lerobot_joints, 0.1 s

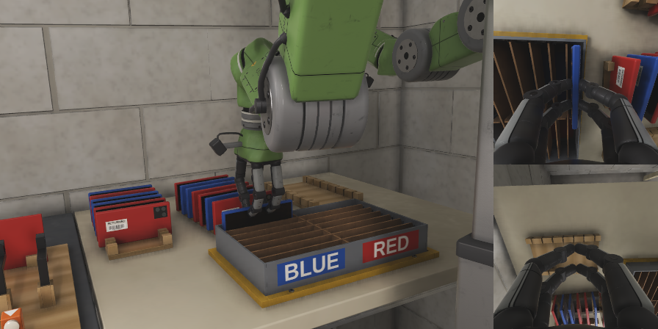R joints 19 -17 80 48 122 146 -65, 472 -334 171, 0 0 -100, -98 22 0, 0, tips 18 -8 146, 18 5 146, -18 7 146, -18 -6 146. L joints -30 -47 68 84 42 -124 -120, 345 56 85, 9 -2 -100, 97 -21 9, 4, tips 18 10 146, 18 -11 146, -18 -11 146, -18 10 146. Torso joints 813. Base. Camera -255 531 317, 78 -59 -20, -61 -79 -4
{"right_j1.pos": 19.2, "right_j2.pos": -17.3, "right_j3.pos": 80.4, "right_j4.pos": 48.4, "right_j5.pos": 121.8, "right_j6.pos": 145.6, "right_j7.pos": -64.8, "right_grip.pos": 0, "right_thumb_x.pos": 18.3, "right_thumb_y.pos": -7.5, "right_thumb_z.pos": 145.7, "right_index_x.pos": 18.4, "right_index_y.pos": 5.5, "right_index_z.pos": 146.1, "right_middle_x.pos": -18.4, "right_middle_y.pos": 7.0, "right_middle_z.pos": 145.7, "right_ring_x.pos": -18.4, "right_ring_y.pos": -6.1, "right_ring_z.pos": 145.5, "left_j1.pos": -29.5, "left_j2.pos": -46.6, "left_j3.pos": 67.6, "left_j4.pos": 84.3, "left_j5.pos": 42.0, "left_j6.pos": -124.4, "left_j7.pos": -119.8, "left_grip.pos": 3, "left_thumb_x.pos": 18.5, "left_thumb_y.pos": 9.5, "left_thumb_z.pos": 145.8, "left_index_x.pos": 18.4, "left_index_y.pos": -10.7, "left_index_z.pos": 145.7, "left_middle_x.pos": -18.4, "left_middle_y.pos": -10.5, "left_middle_z.pos": 145.6, "left_ring_x.pos": -18.4, "left_ring_y.pos": 9.7, "left_ring_z.pos": 145.7, "t1.pos": 813.0, "forward.pos": 0.0, "left.pos": 0.0, "turn_left.pos": 0.0}

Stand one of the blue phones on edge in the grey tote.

{"right_j1.pos": 19.2, "right_j2.pos": -17.2, "right_j3.pos": 80.4, "right_j4.pos": 48.4, "right_j5.pos": 121.8, "right_j6.pos": 145.6, "right_j7.pos": -64.8, "right_grip.pos": 0, "right_thumb_x.pos": 18.3, "right_thumb_y.pos": -4.7, "right_thumb_z.pos": 144.4, "right_index_x.pos": 18.4, "right_index_y.pos": 1.1, "right_index_z.pos": 144.4, "right_middle_x.pos": -18.4, "right_middle_y.pos": 3.6, "right_middle_z.pos": 144.3, "right_ring_x.pos": -18.4, "right_ring_y.pos": -2.3, "right_ring_z.pos": 144.2, "left_j1.pos": -29.8, "left_j2.pos": -46.2, "left_j3.pos": 65.5, "left_j4.pos": 84.6, "left_j5.pos": 40.2, "left_j6.pos": -121.8, "left_j7.pos": -121.1, "left_grip.pos": 0, "left_thumb_x.pos": 18.4, "left_thumb_y.pos": -10.8, "left_thumb_z.pos": 134.9, "left_index_x.pos": 18.4, "left_index_y.pos": 19.3, "left_index_z.pos": 128.1, "left_middle_x.pos": -18.4, "left_middle_y.pos": 19.2, "left_middle_z.pos": 128.1, "left_ring_x.pos": -18.4, "left_ring_y.pos": -18.9, "left_ring_z.pos": 129.0, "t1.pos": 813.1, "forward.pos": 0.1, "left.pos": 0.0, "turn_left.pos": 0.0}
